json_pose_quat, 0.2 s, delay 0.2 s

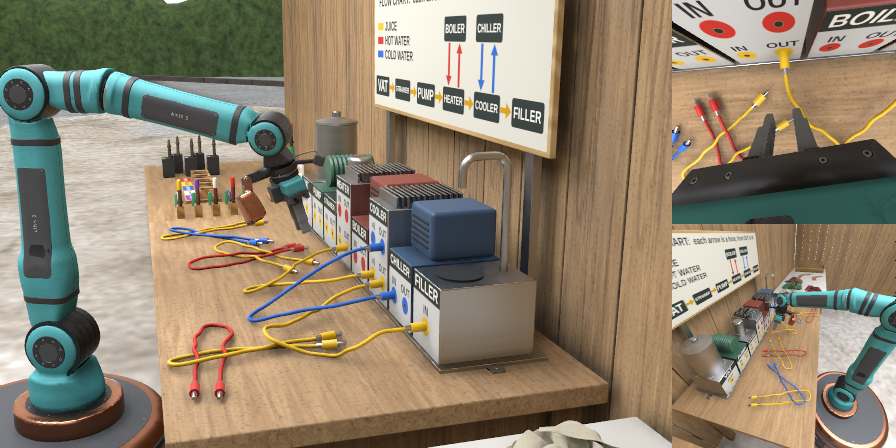R 604 -233 112, 31 2 -95, 8 -100 1, 25. Base. Camera 144 -1854 536, 31 92 -24, 95 -32 -1
{"arm": {"position": [0.604, -0.233, 0.112], "rotation": [0.003, -0.987, -0.039, -0.155], "gripper": 0.025}, "base": [0.000, 0.000, 0.000]}

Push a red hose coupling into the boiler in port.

{"arm": {"position": [0.591, -0.106, 0.079], "rotation": [0.016, -0.985, -0.083, -0.153]}}
